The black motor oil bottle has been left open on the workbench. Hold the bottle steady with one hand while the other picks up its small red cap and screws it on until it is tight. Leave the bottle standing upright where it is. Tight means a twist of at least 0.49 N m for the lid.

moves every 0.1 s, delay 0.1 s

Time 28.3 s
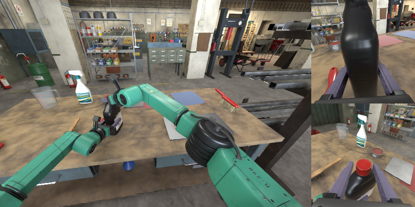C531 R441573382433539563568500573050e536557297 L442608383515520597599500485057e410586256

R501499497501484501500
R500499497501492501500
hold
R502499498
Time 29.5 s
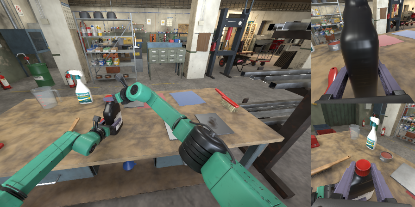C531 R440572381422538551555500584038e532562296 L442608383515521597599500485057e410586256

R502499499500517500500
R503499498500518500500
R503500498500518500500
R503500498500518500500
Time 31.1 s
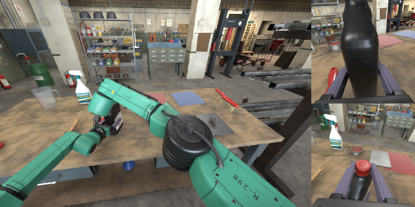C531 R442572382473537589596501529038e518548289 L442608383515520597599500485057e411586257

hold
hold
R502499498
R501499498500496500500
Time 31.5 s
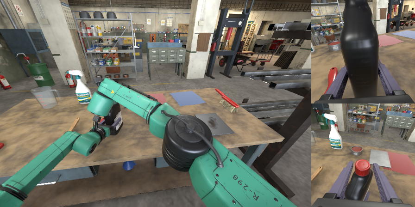C531 R442572382474538589596500529050e518548289 L442608383515520597599500485057e410586257

R500500498500489500500
R502500498500483500500
R501499498500481500500
R500498498500481500500
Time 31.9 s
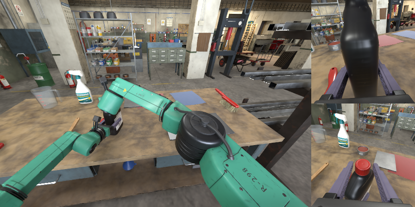C531 R441573382461538584591500542050e527548293 L442608383515520597599500485057e411586257

R499499497500481501500
R500499497500481501500
R501498497500481501500
R501498498500481501500
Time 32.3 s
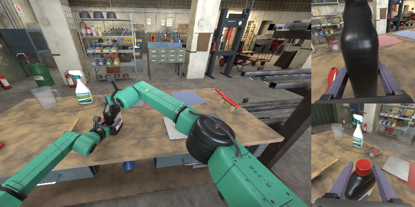C531 R441573382440538570576500565050e535554297 L442608383515520597599500485057e410586256

R501498498501481500500
R501499497501484501500
hold
hold
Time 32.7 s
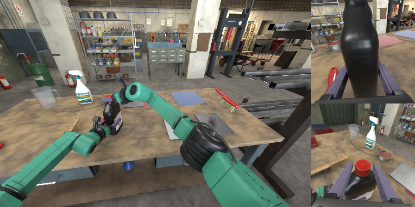C531 R440572381423538551556500583050e533561296 L442608383515520597599500485057e410586256

hold
R502500498500500500460
R502500498500500500460
R502499498500500500460
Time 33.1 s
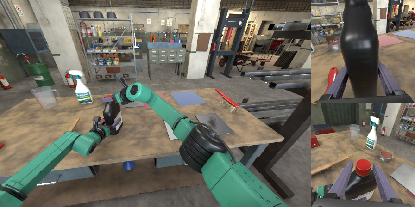C531 R440573381422538550554500584050e532562296 L442608383515520597599500485057e410586256

R502498498500500500460
R501498498501500500490
R501498498501500500490
R502498498500503500490
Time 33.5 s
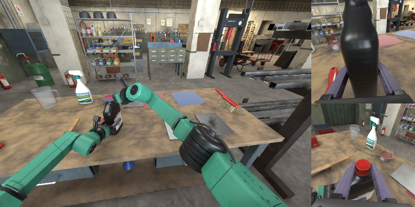C531 R440573381422538550554500584039e532562296 L442608383515521597599500485057e410586256

R502498498500511500500
R503499498501516500500
R503499498500517500500
R503499498500518500500
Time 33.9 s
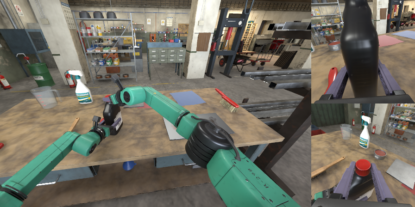C531 R440573382432538563568500573039e536559297 L442608383515520597599500485057e410586256

R503500499500519500500
R503500499500519500500
R503499499500518500500
R504499500500518500500
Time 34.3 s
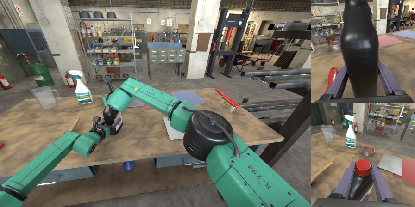C531 R441573382452537580586500551039e532550295 L442608383515520597599500485057e410586256

R504499500500519500500
R504499499500516500511
hold
hold
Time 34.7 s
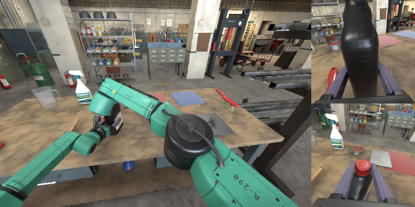C531 R441573382472538588595501530039e519547289 L442608383515520597599500485057e411586257

R503499498500500500500
R501499498500496500500
R499499497500489500500
R501500498500483500500
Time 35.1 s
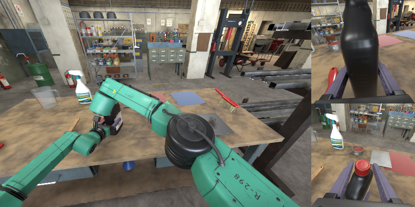C531 R442573382469538587594500533050e520547289 L442608383515520597599500485057e411586257

R502500498500481500500
R500499497500481500500
R499499497500481500500
R499499497500481501500
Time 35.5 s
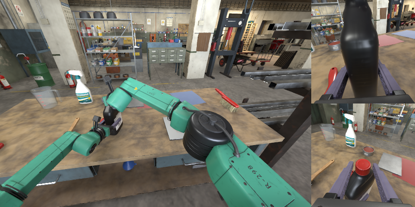C531 R441573382448538576582499557050e532550295 L442608383515520597599500485057e410586256

R501498498500481501500
R502498498501481501500
R501498498501481501500
R501499497501484501500
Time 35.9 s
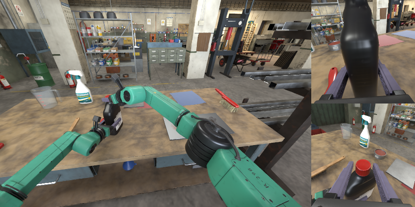C531 R441573382429539558563500577050e536558297 L442608383515520597599500485057e410586256

hold
hold
hold
R502499498500500501460
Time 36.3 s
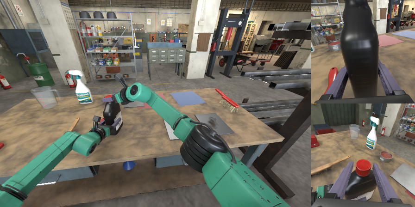C531 R440573381422538551555500584050e533561296 L442608383515520597599500485057e410586256

R502499498500500500460
R502499498500500500460
R501499498500499500490
R502499498500503500490
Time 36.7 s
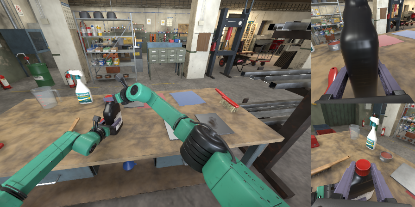C531 R440573381422538550554500584038e533562296 L442608383515521597599500485057e410586256

R502499499500511500490
R502499499500517500500
R502499498500518500500
R503500498500518500500
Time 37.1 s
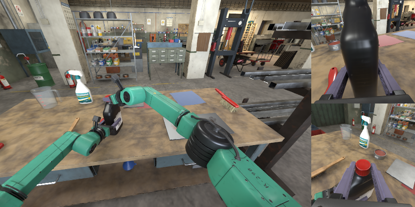C531 R440573382433538564569500573038e536559297 L442608383515520597599499485057e410586256

R503500499500518500500
R503500499500519500500
R503500500500520500500
R503500500499520500500
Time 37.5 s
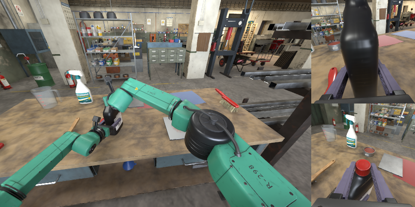C531 R441573382451537579585500552038e532549295 L442608383516520597599500484057e410585256

R504500501500521500500
R505500500500518500500
hold
R505500499500505500500
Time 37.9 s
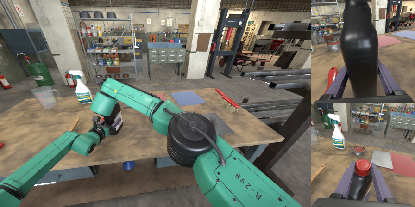C531 R441573382470537588595500532038e521547290 L442607383516520597599499483057e410584257

hold
hold
R503500498500503500526
hold
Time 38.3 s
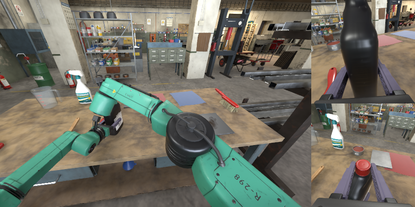C531 R441573382471537588595500532038e520547289 L442607383517521596599499483057e409584257

hold
hold
R502500498
hold
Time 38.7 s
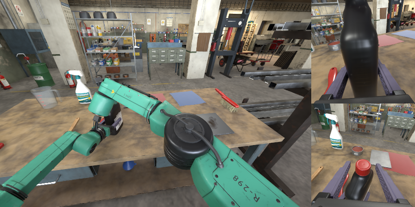C531 R442573382473537589595500530064e518547289 L442608383515520597599500485057e410586257

L501499499499500501523
hold
hold
hold
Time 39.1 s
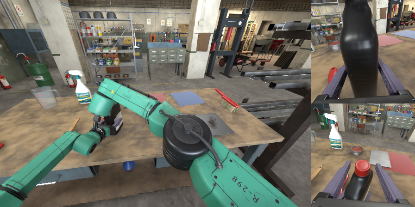C531 R442573382473537589596500529064e518547288 L442608383515521597599500485079e410586257

hold
hold
R503495492500499500500 L501498492
R506491481500496500500 L499495478
